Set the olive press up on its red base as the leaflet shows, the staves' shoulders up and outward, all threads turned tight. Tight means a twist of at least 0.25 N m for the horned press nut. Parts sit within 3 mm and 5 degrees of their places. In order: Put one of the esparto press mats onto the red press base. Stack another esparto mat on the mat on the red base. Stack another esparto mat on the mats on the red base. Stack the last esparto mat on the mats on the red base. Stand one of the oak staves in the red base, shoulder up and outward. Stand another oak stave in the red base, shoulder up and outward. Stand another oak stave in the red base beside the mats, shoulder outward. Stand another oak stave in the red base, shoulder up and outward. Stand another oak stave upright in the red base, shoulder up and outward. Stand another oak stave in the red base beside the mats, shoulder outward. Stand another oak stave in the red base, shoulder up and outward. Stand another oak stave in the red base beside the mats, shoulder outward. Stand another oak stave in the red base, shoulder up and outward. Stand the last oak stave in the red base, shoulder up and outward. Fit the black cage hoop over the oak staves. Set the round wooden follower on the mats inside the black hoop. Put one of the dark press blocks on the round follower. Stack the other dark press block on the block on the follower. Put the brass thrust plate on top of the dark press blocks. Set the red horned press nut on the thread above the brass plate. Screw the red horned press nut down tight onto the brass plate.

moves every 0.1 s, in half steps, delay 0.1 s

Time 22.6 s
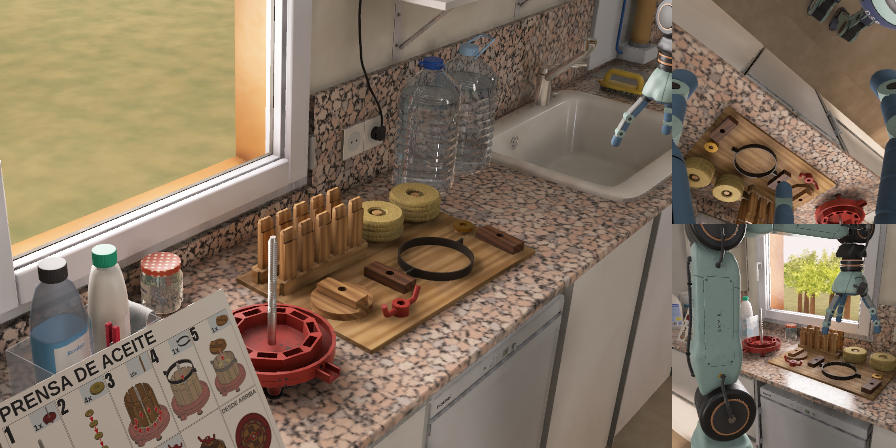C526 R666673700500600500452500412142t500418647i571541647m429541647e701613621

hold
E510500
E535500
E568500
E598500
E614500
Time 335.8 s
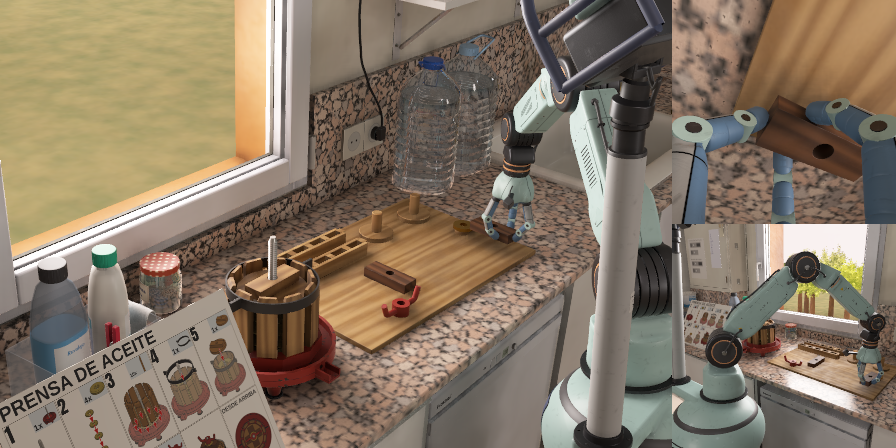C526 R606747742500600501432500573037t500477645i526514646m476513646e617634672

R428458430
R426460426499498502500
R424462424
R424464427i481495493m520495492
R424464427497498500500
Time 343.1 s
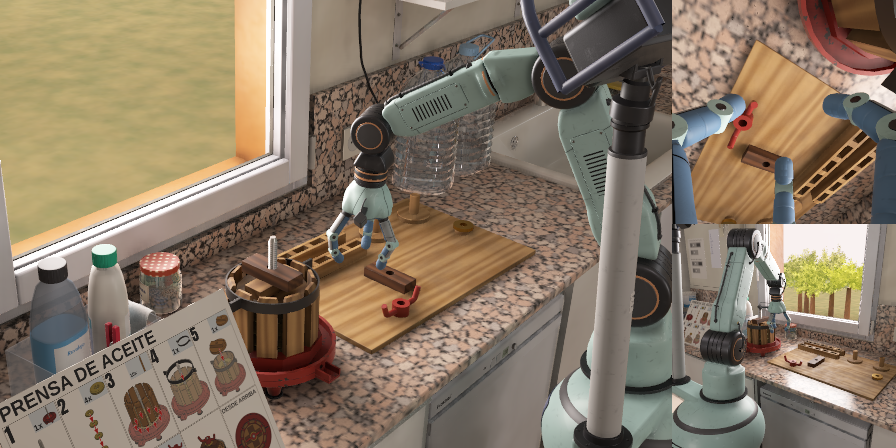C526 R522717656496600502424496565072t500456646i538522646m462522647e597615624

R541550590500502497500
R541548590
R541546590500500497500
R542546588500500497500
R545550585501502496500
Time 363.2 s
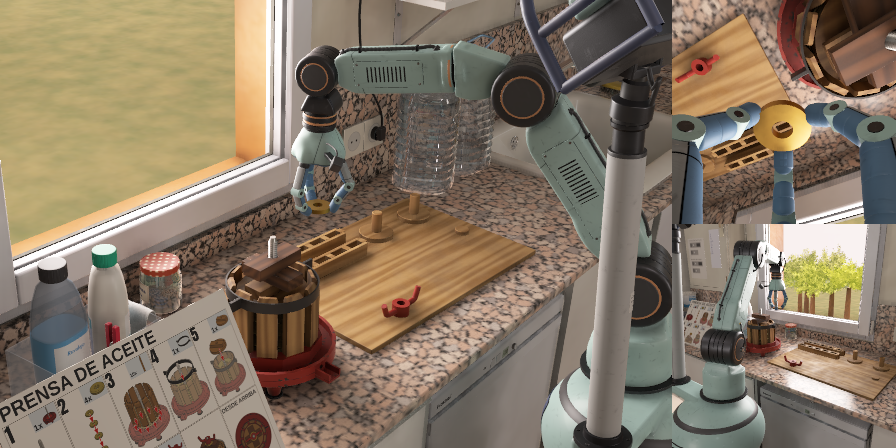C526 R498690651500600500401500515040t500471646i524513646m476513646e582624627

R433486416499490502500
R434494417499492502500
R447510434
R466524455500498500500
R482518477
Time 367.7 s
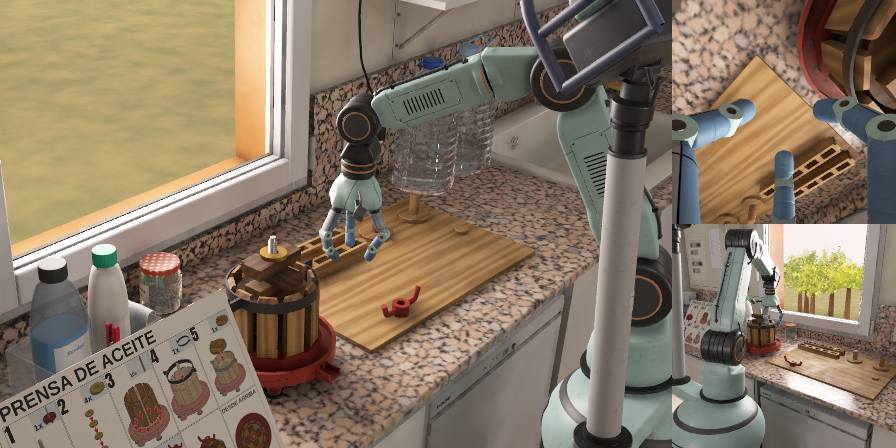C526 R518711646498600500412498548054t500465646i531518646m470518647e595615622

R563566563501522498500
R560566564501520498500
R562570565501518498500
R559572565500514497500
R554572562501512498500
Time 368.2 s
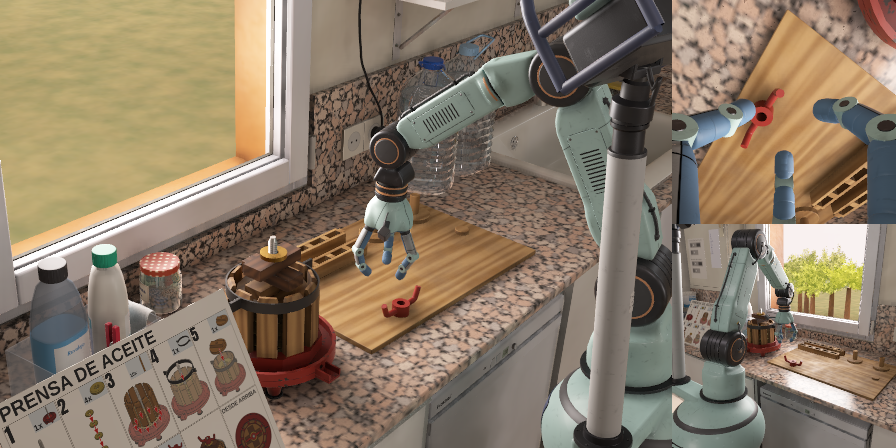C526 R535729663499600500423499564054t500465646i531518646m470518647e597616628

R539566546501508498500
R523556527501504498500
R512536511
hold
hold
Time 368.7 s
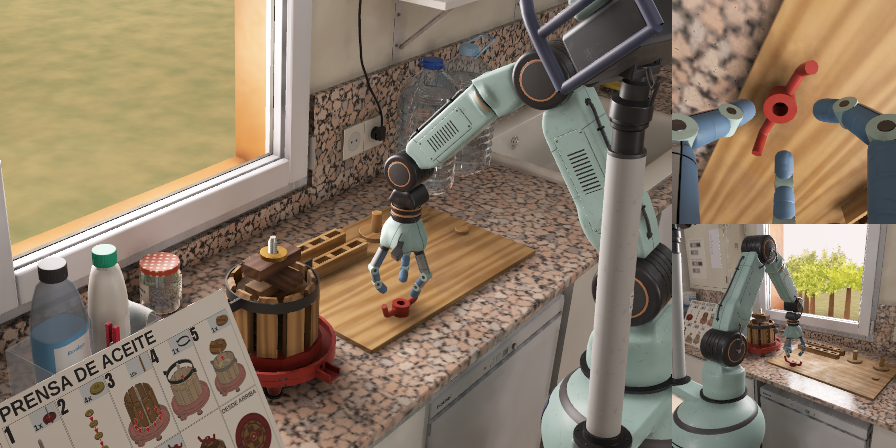C526 R542743672500600500426500568054t500465646i531518646m470518647e593620636

hold
R502516501
R503534500500498500500
R504544501
R503542500
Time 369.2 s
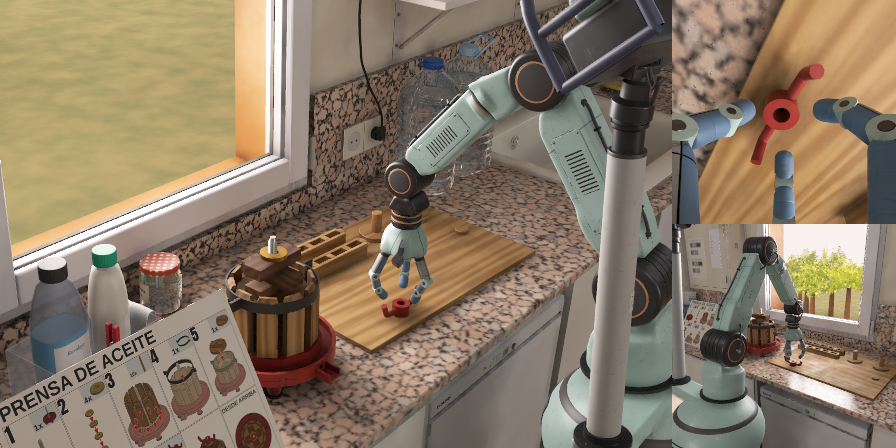C526 R543748672500600500426500567054t500465646i531518646m470518647e592621638

R503534500
R501526498
R500514500
hold
hold
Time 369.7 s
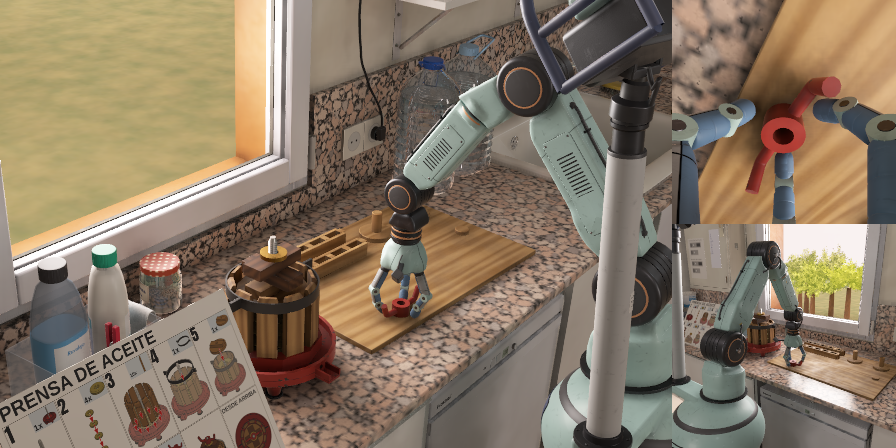C526 R543755672500600500426500567054t500465646i531518646m470518647e588625640

Rt500504500i496498500m505497500
hold
Rt500504500i496498500m505497500
Rt500504500i496497500m505497500
Rt500504500i496497500m505497500
Rt500504500m505497500
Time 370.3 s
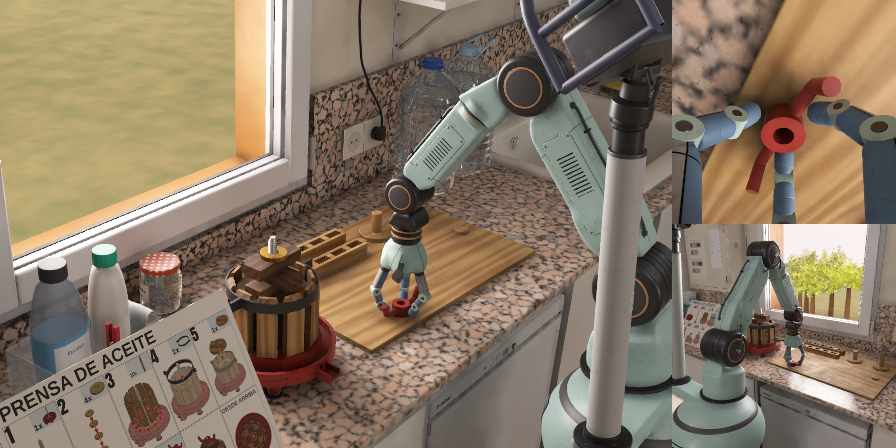C526 R543755672500600500426500567042t500470646i526515646m476514647e588625640

Rt500504500i496498500m505497499
Rt500504500i496498500m505497499
Rt500504500i496498500m505497499
Rt500499500i496498500m500499500
Ri496497500
Rt500507497i492495496m509495496
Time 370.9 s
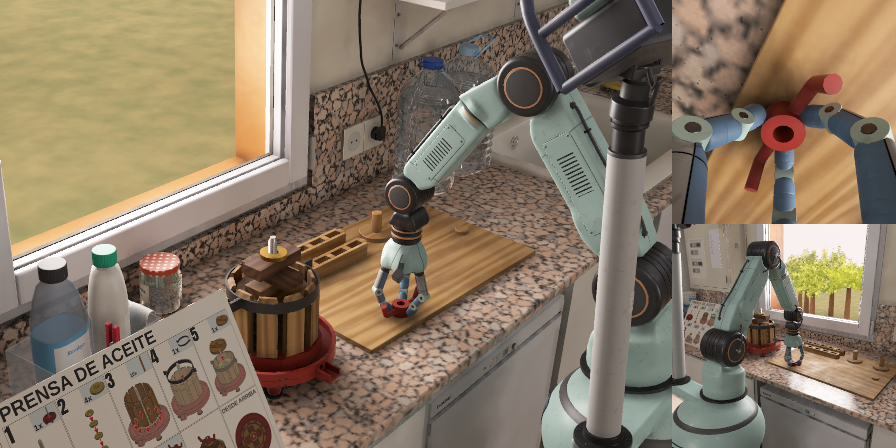C526 R543755672500600500426500567033t500474647i520512647m480512647e588625640

Rt500520492i480488488m523487487
Rt500525488i474485483m529484481
Rt500523489m528484482
hold
hold
R498474499m527484483
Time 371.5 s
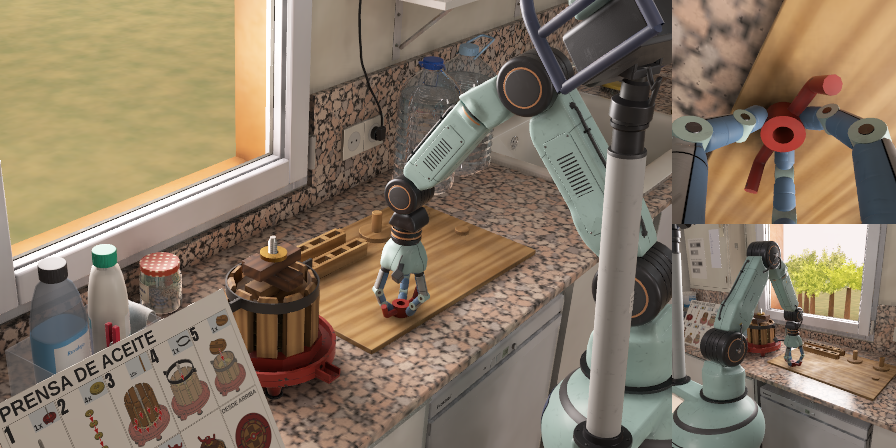C526 R543755672500600500426500567028t500476646i519511646m482511646e588625640

R492448494502496501500
R476428482502484501500
R461424469500474500500t500523489i473484482m528483481
R458434466498466499500t500526486i470482478m531481477
R461446469500464500500t500529484i467481475m534479473
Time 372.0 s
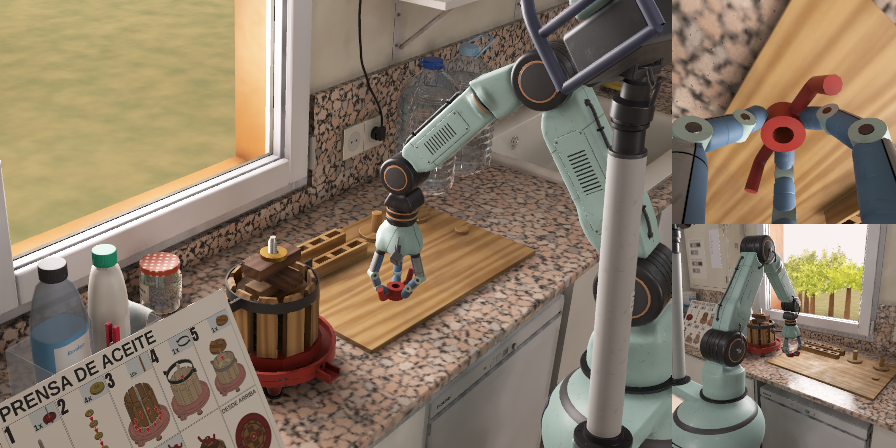C526 R538741668499600501419499559028t500476646i519511646m482511646e593620634

R467456471500462500500t500530483i466480473m535479472
R472462474499462502500
R475468479499462502500
R480470480500464500500
R483472483500464500500
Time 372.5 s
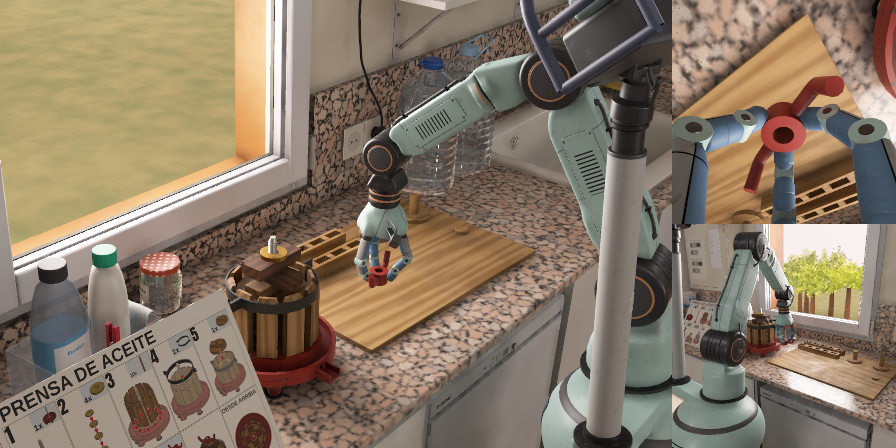C526 R530730661499600500404499527028t500477646i518511646m482511646e594617629

R483472483499462502500
R483474485499464502500
R485476487500462500500
R486478485500462500500
R485478487500464500500
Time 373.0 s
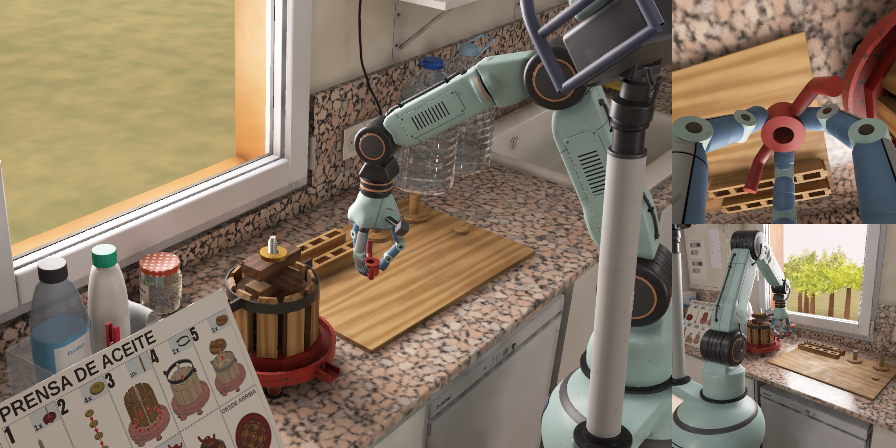C526 R525723657498600500400498496028t500477646i518511646m482511646e595616627

R487478488500464500500
R487478488500462500500
R488478486500462500500
R488480489500462500500
R488480489500462500500
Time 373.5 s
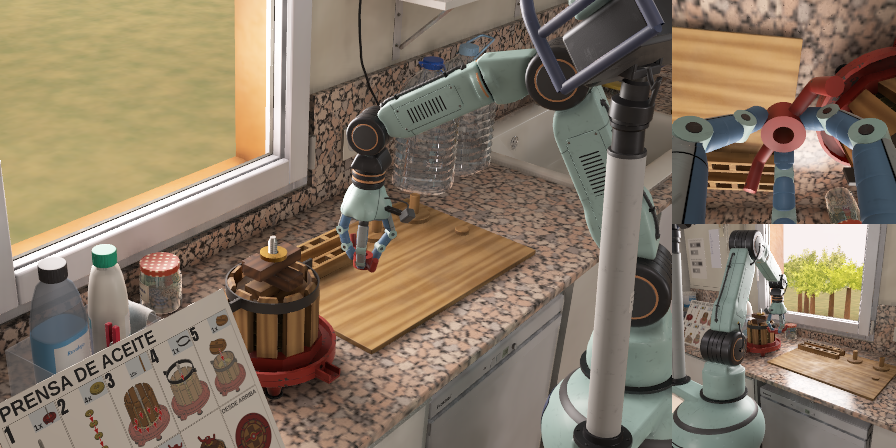C526 R521717653499600499409499458028t500477646i518511646m482511646e595616625

R488480489500464500500
R488480489500464500500
R487480488500462503500
R488482489500462503500
R488480489500464500500
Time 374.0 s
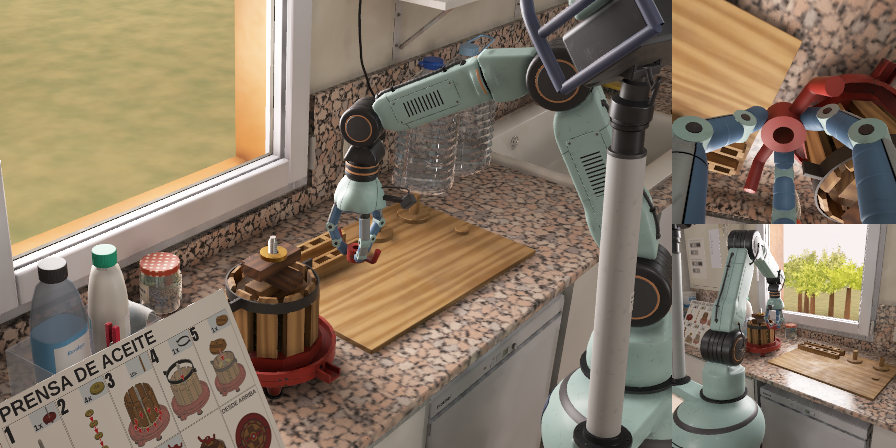C526 R518712650498600499429498429028t500477646i518511646m482511646e595616624

R488480489500464500500
R485482489500462500500
R485482489500462500500
R485480489502462501500
R488480489502462501500
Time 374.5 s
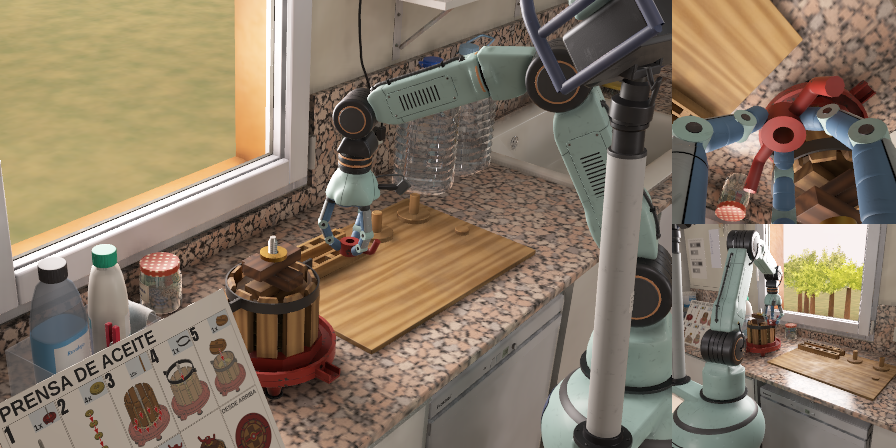C526 R515707647499600499458498409028t500477646i518511646m482511646e594616623

R487480488500462500500i467478473
R484482488500462500500
R484482488500464500500
R485480489500464500500
R484480488500462500500
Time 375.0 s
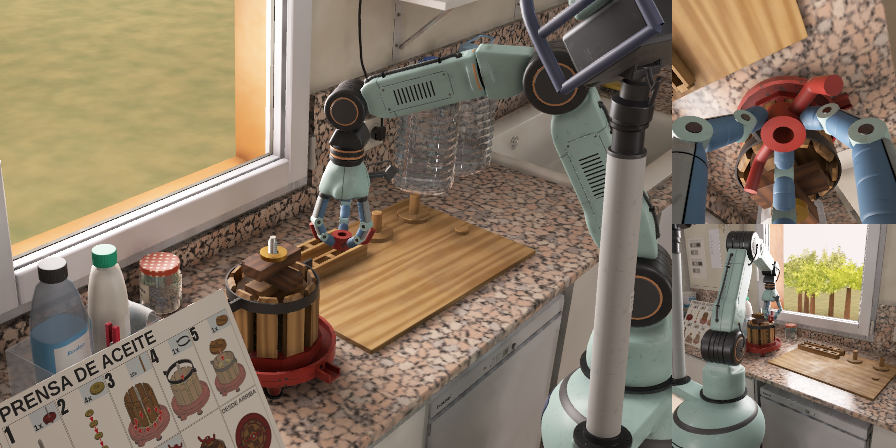C526 R511702644499600499492499400028t500477646i518511646m482511646e592617622

R481480489502462501500
R481480489502462501500
R479480487500464500500
R478480486500464500500
R475480487500464500500
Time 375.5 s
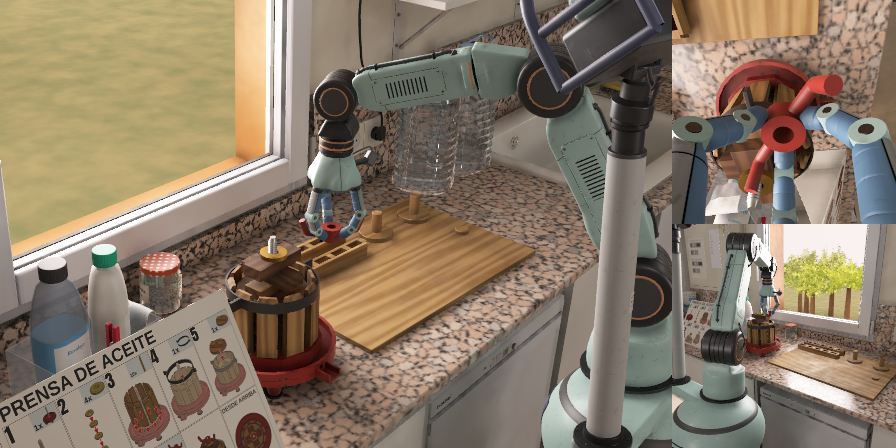C526 R506697641499600499527500404028t500477646i519511646m482511646e589618621

R473478485500462500500
R470478483500462500500
R469478482502462501500
R463478480502462501500
R455478480500464500500
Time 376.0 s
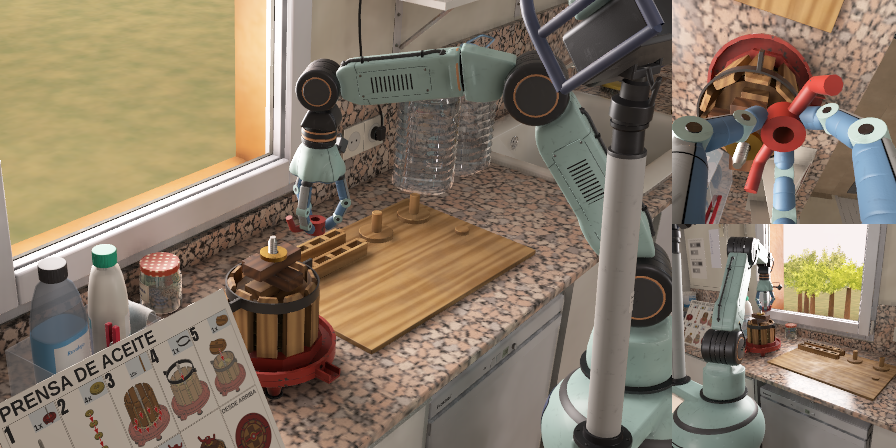C526 R498692636499600500559500419028t500477646i519511646m482511646e584621620

R443480476501464498500
R436484473501464498500
R442498475500472500500
R456512482500482500500
R476512492
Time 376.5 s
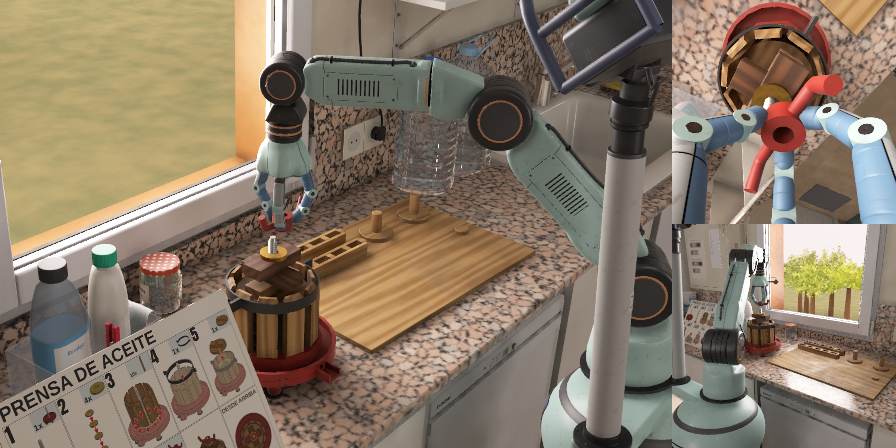C526 R483688630500600500581500442028t500477646i519511646m482511646e569632619

R492504497499498502500
hold
hold
hold
hold
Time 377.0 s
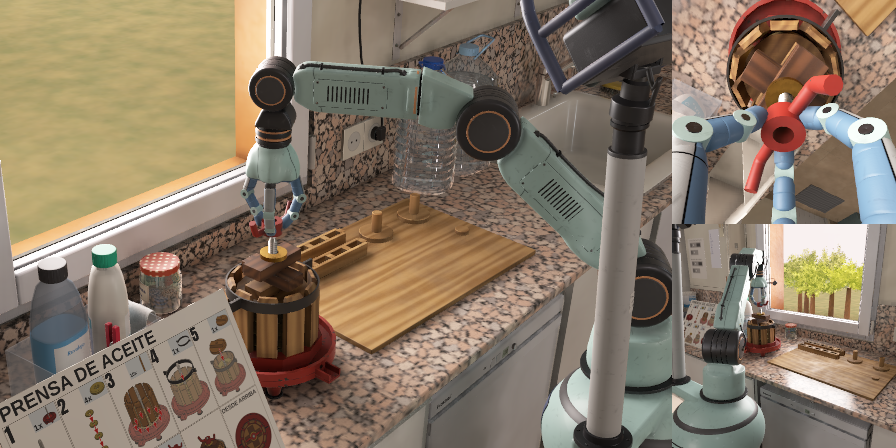C526 R480689629500600500583500445028t500477646i519511646m482511646e566636618

R502506501502498501500
R503514502
R502518501
R502520501
R500520500
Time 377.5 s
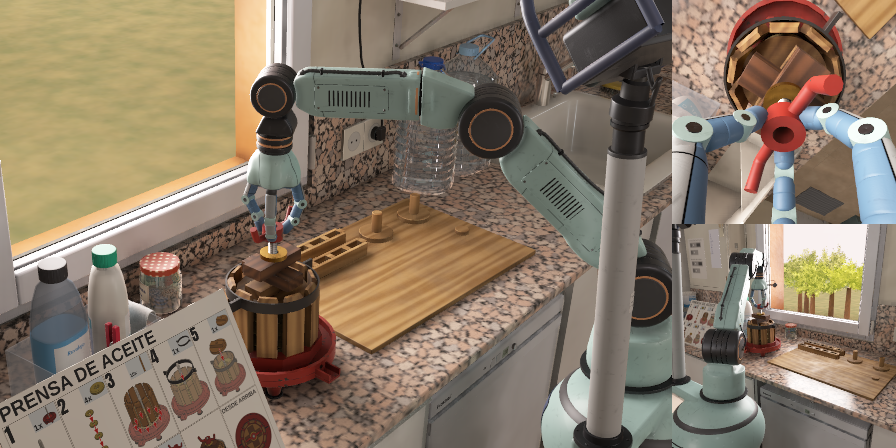C526 R481693629499600500584501446028t500477646i519511646m482511646e567635618

R500518500
R500512500
hold
R498500499501500498500
hold
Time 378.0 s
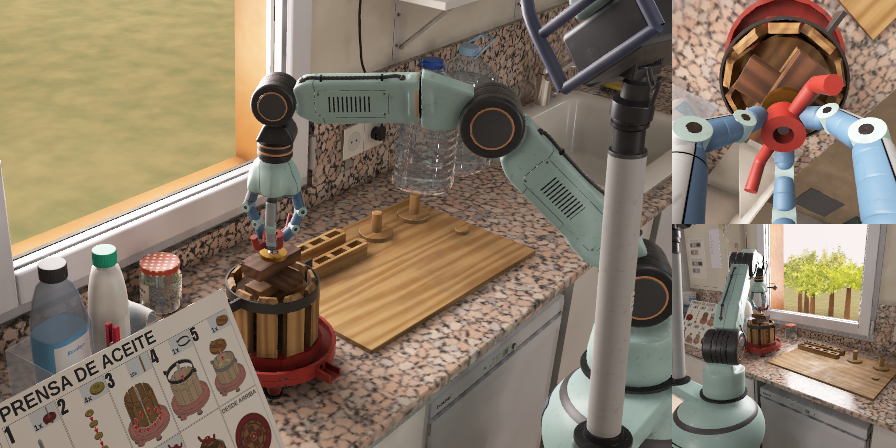C526 R481696629499600500584501446028t500477646i519511646m482511646e567634618

hold
R500502500500544500500i465480473m534478472
R498502499500588500500
R498502499500606500500
R498502499500606500500
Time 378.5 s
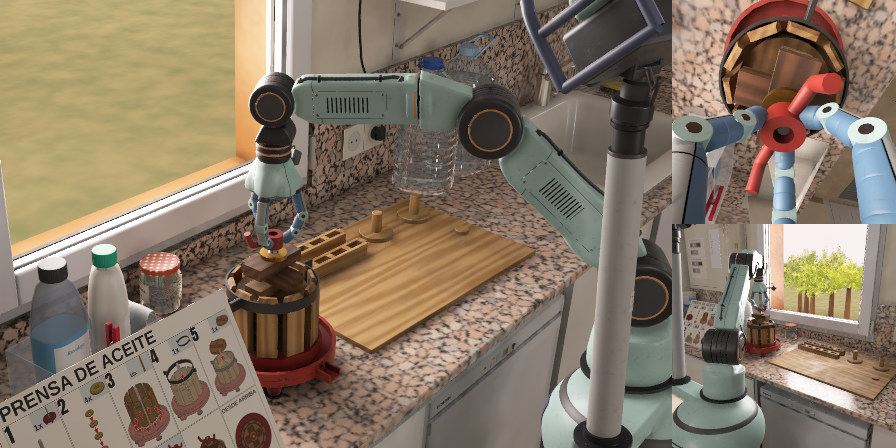C526 R481696629500600501555501416028t500477646i519511646m483511646e567635618

R498502499500606500500
R498502499500608500500
R500502500500606500500
R500502500500606500500
R498502499500606500500
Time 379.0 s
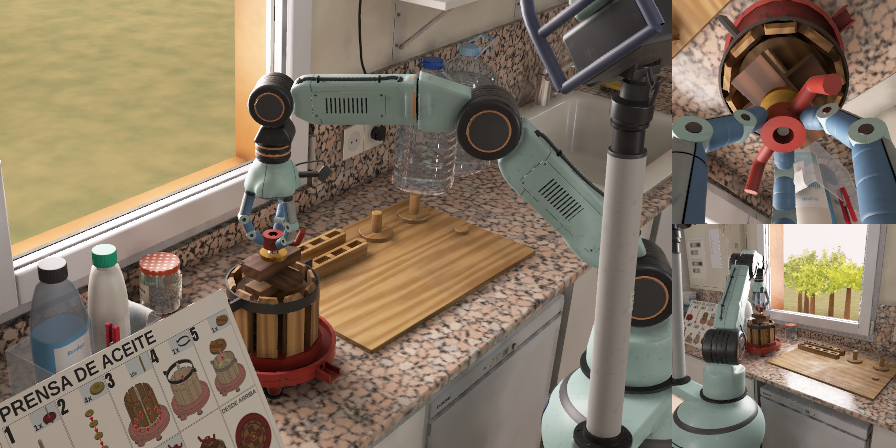C526 R481696629501600500460501408028t500477646i518511646m482511646e566635618

R498502499500606500500
R498502499500606500500
R498502499500608500500
R500502500500608500500
R498502499500608500500
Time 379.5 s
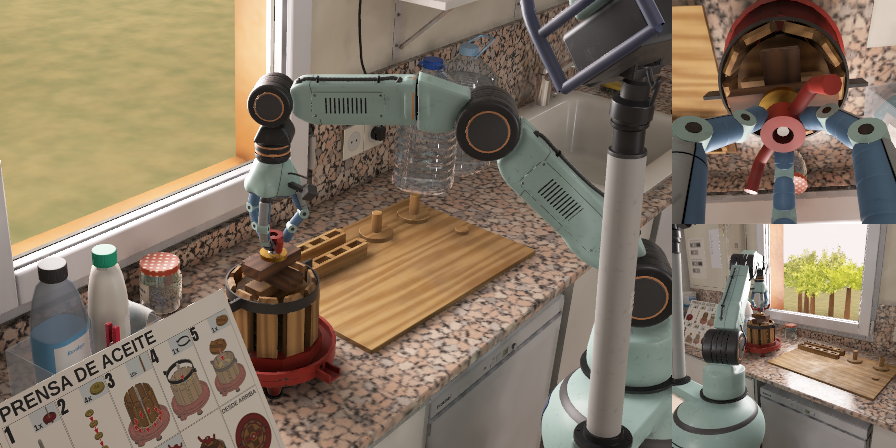C526 R480696629501600500401501483028t500477646i518511646m482511646e566636619

R498502499500606500500
R500502497499606502500
R500502497502606501500
R498502499500606500500
R498502499500604500500
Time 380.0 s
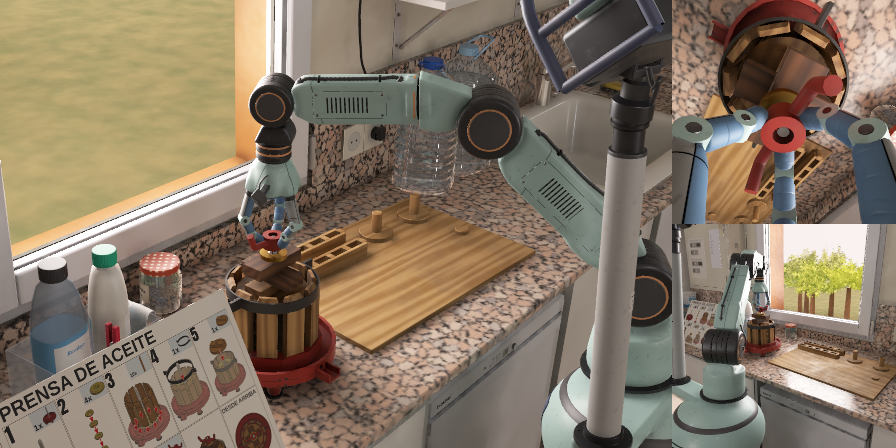C526 R481696629500600500432500573027t500477646i518511645m482511646e567635619

R498502499500606500500
R498502499500608500500
R498502499502606501500
R498502499502606501500
R498502499500608500500
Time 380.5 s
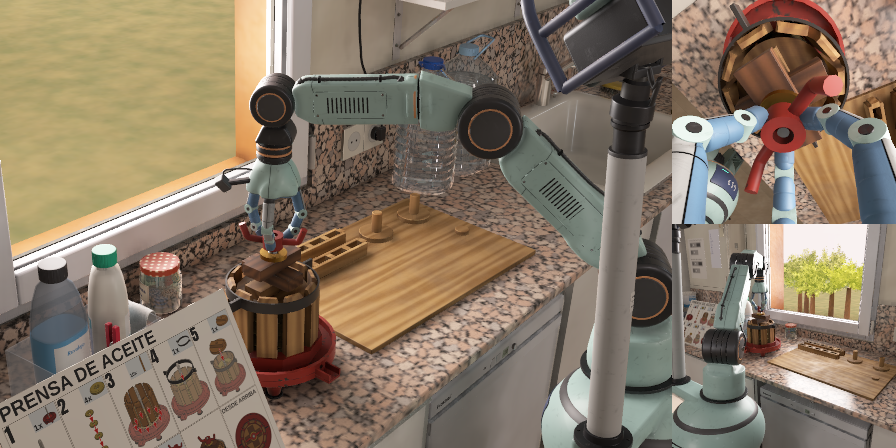C526 R481696629500600500523500597027t500477645i518511646m482511646e567635619

R498502499500608500500
R498502499500608500500
R498502499502606501500
R498502499502600501500
R498502499500564500500
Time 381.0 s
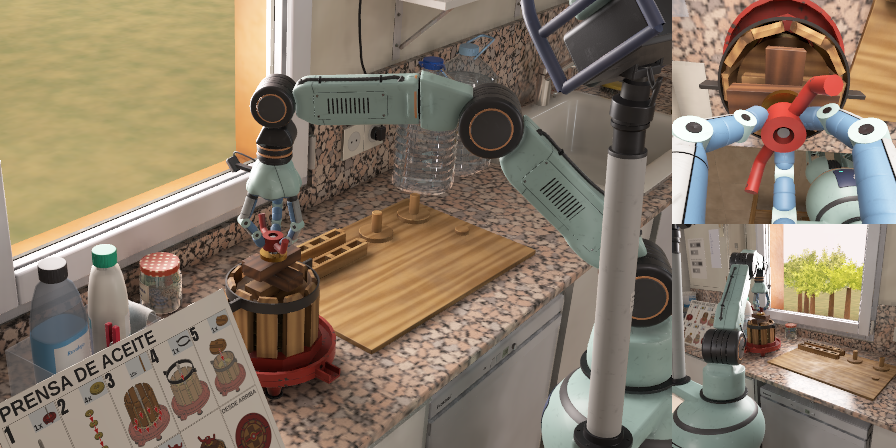C526 R481697629500600501594500534027t500477645i518511646m482511646e567635618

R498502499500522500500
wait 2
Rt499523489i473484482m527482481
Rt500508497i490494495m510493495
Rt500499500i501500500m499500500
Rt500497500i502501500m497501500
Rt500495500i504502500m496502500
Rt500491500i508504500m490505500
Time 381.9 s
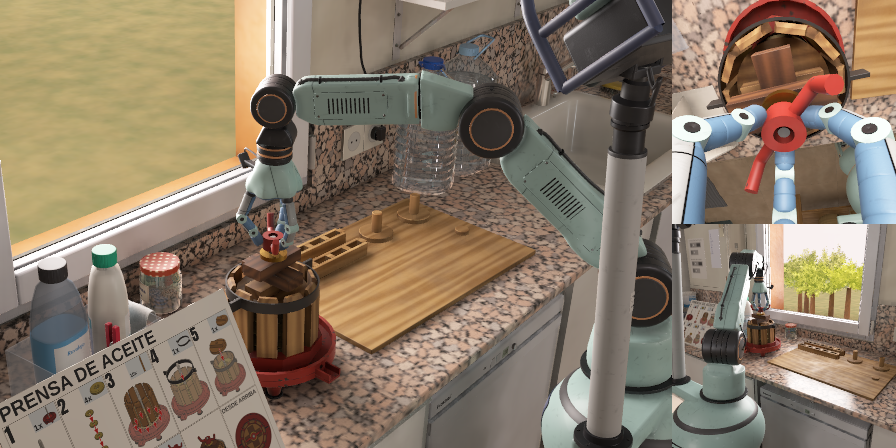C526 R481697629500600501599500516032t500475646i521512646m480512646e567634618

Ri509505500m489505500
Rt500496500m492504500
Ri503501500m498501500
Rt500501501i500500501
hold
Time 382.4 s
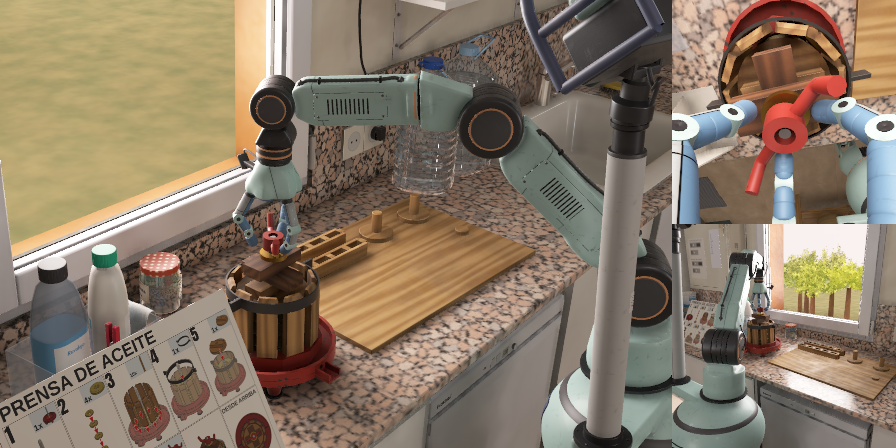C526 R481697629500600501599500516051t500467646i529517647m471517646e567635618

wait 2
R500486500
R498470499
R500468497
R500476497498492499500
R500486500498456499500
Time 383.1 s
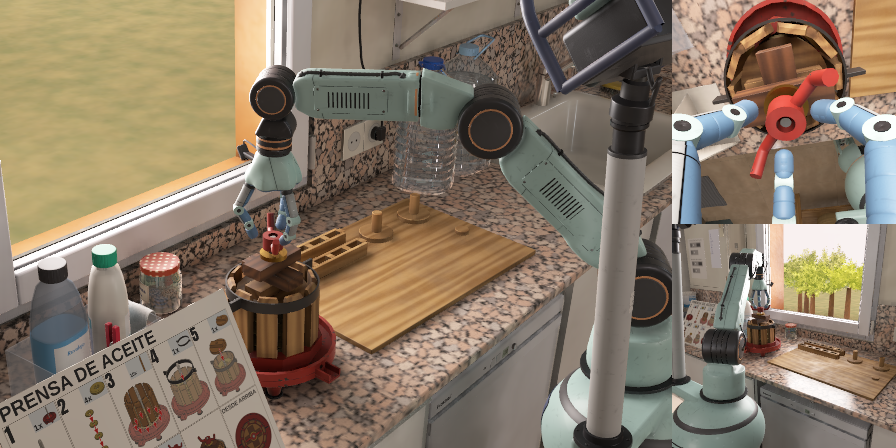C526 R481692629500600501599500516050t500467647i529517647m471517646e567635618

R499496502500416500500
R499500502500396500500
R500500500500392500500
R500500500500392500500
R500500500500394500500
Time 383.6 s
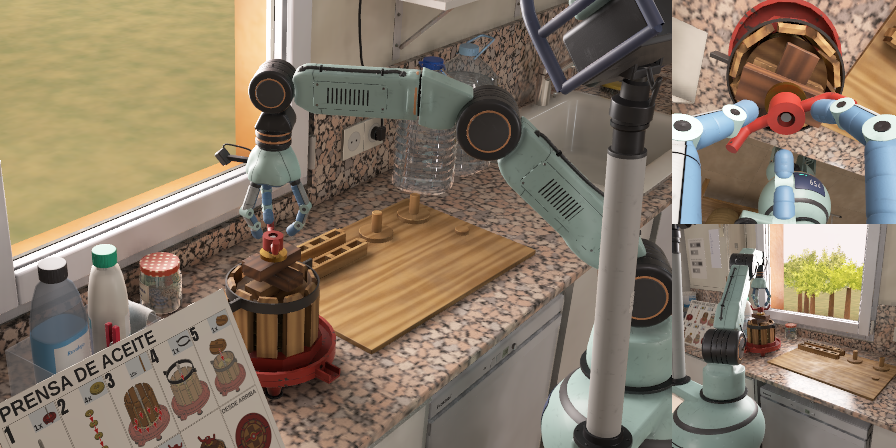C526 R480690629500600500563500577050t500467647i529517647m471517646e566635618

R500500500500390500500
R500502500500390500500
R500500500500392500500
R500500500500392500500
R500500500500394500500
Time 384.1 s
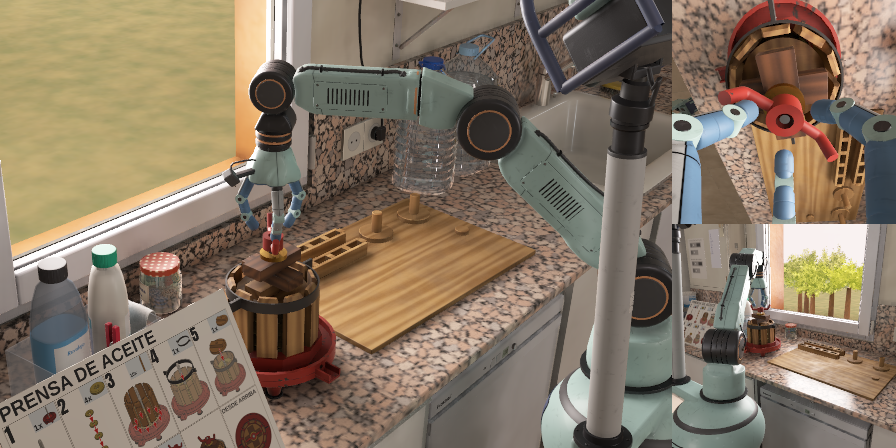C526 R480690629500600500469500595050t500467647i529517647m471517646e566635618

R500500500500394500500
R500500500500392500500
R500500500500390500500
R500500500500392500500
R500500500500394500500
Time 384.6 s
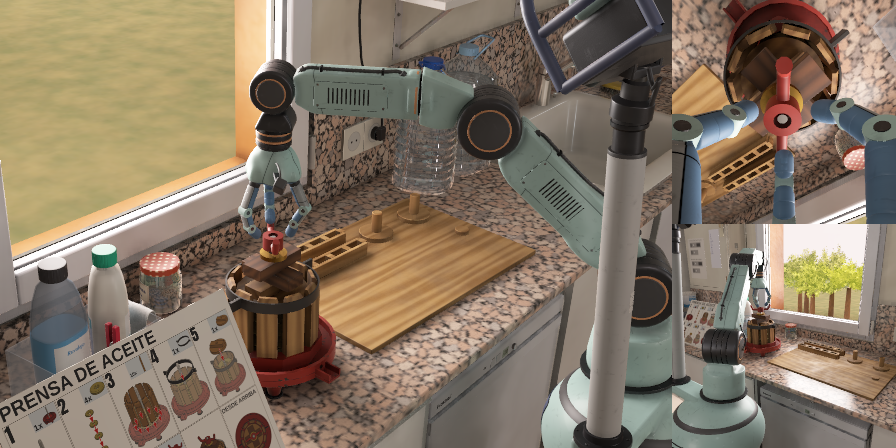C526 R480690629500600500406500534050t500467647i529517647m471517646e567635618

R500500500501394498500
R500500500501392498500
R500500500500392500500
R500500500500392500500
R500500500500392500500
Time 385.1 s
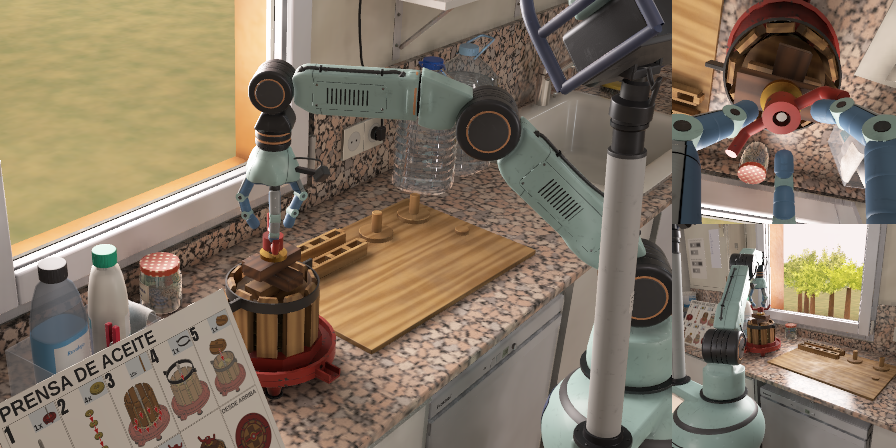C526 R480690629500600500427500432050t500467647i529517647m471517646e566635618

R500500500500392500500
R500500500500392500500
R500500500500392500500
R500500500500394500500
R500504500500400500500
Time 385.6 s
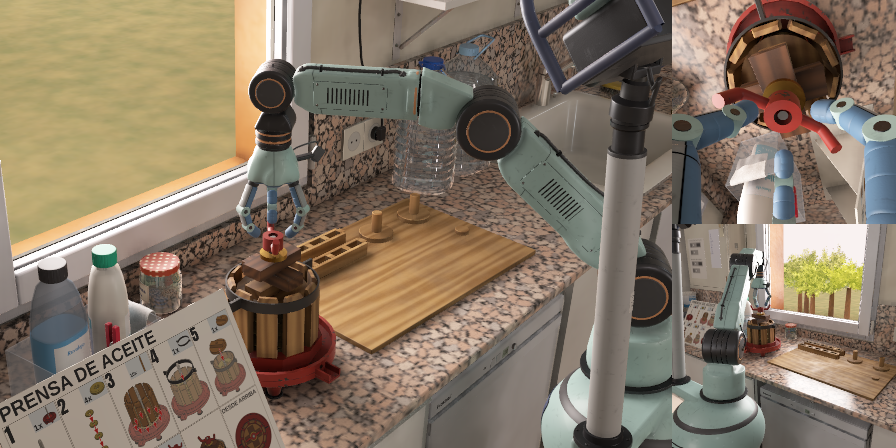C526 R480690629500600500518500402050t500467647i529517647m471517646e566635618

R500516500500438500500
R500528500500478500500
R500530500500496500500
R500524500500508500500
R500514500500546500500
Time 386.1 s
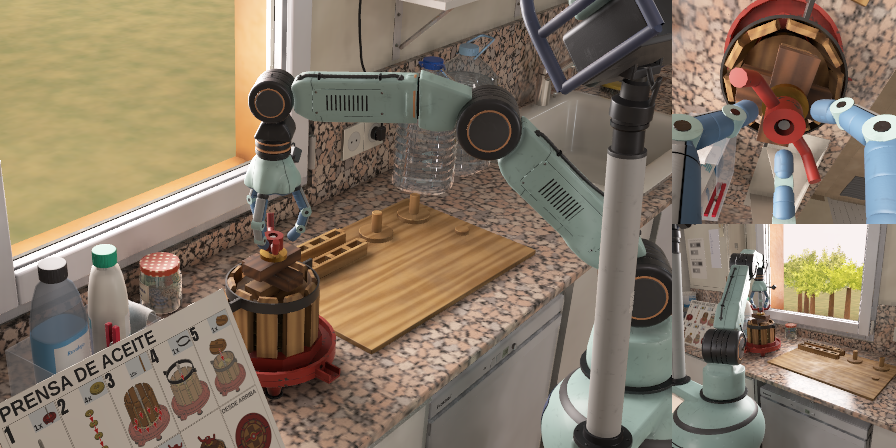C526 R480695629500600500562500422050t500467647i529517647m471517646e566635618

R500504500502584501500
R500500500500604500500
R501500498500610500500
R502500501500610500500
R501500498500606500500t500500499
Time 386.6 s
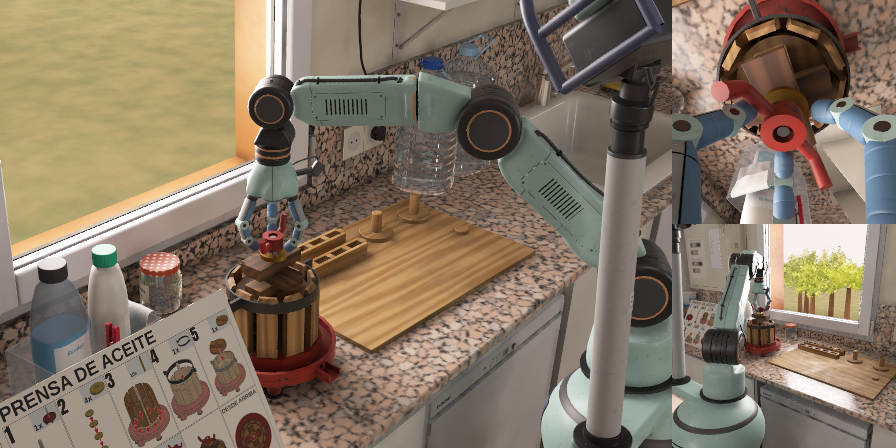C526 R480697629500600500495500400051t500467647i529517647m471517646e566635618

R501500498500608500500
R501500498500608500500
R500500500500608500500
R500500500500610500500t500501500
R500500500500610500500
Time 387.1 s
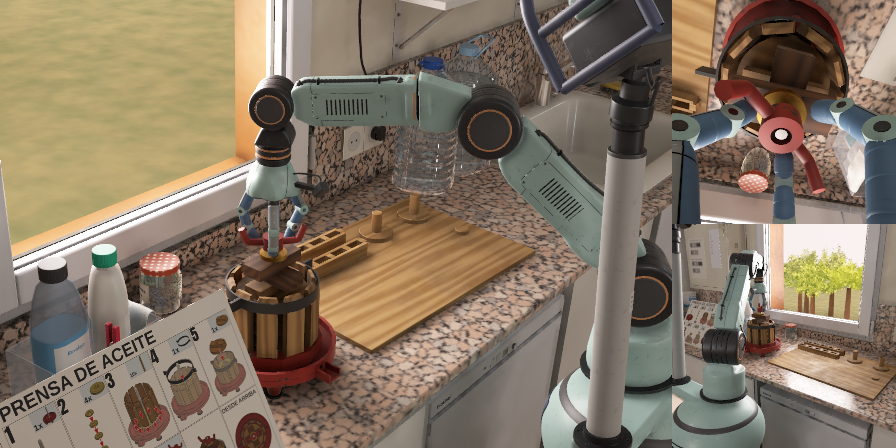C526 R480697629500600500413500450051t500466646i529517647m471517646e567635618

R501500498500608500500
R501502498500608500500t500501500
R500502500500608500500
R498500499499608502500
R498500499499608502500
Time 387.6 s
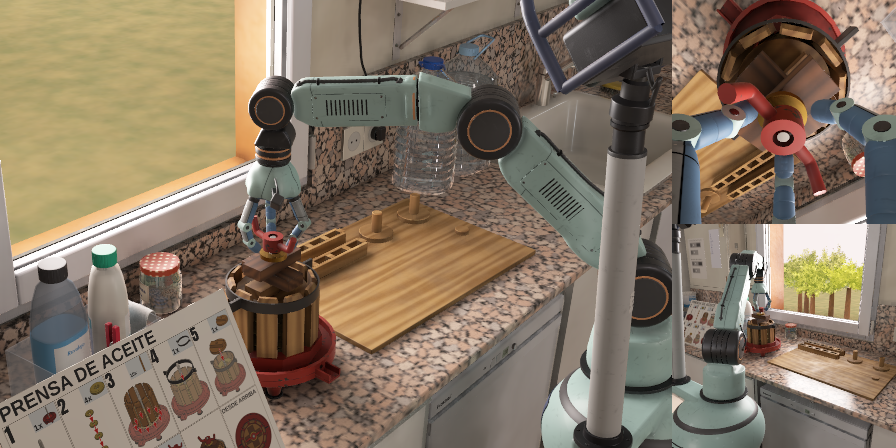C526 R481697629500600500412500547050t500467646i529517647m471517646e566635618

R500500500500608500500
R500502500500606500500
R498502499500606500500
R500500500500608500500
R499500502500608500500
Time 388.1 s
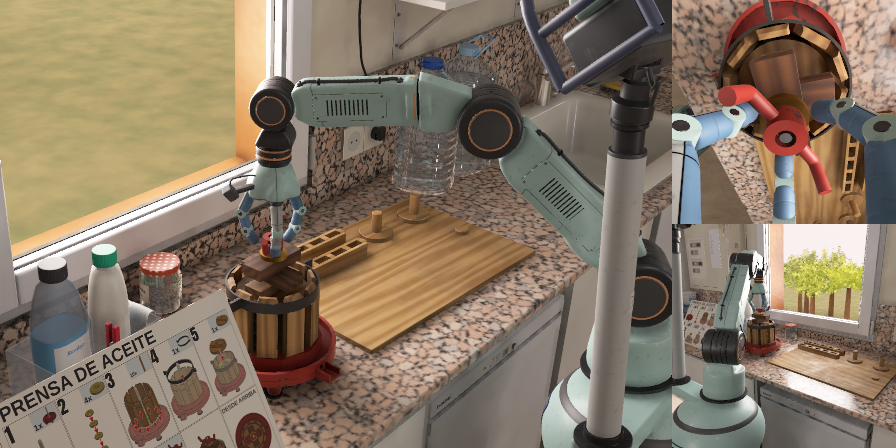C526 R481698629500600500492500600050t500467646i529517647m471517646e567635618

R499500502500608500500
R500500500500608500500
R500500500500608500500
R500500500500608500500
R499502502500602500500
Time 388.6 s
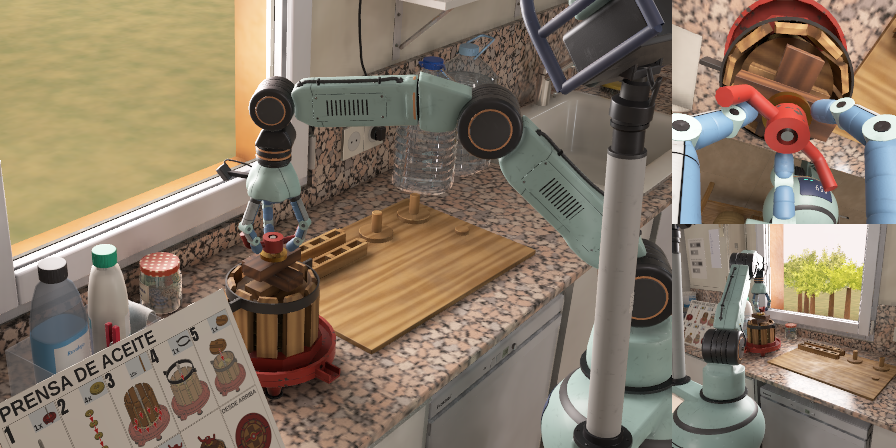C526 R481698629500600500579500561051t500467647i529517647m471517646e567635618

R499500502500562500500
R500500500501522498500
hold
R500500500500500500500
R502498501
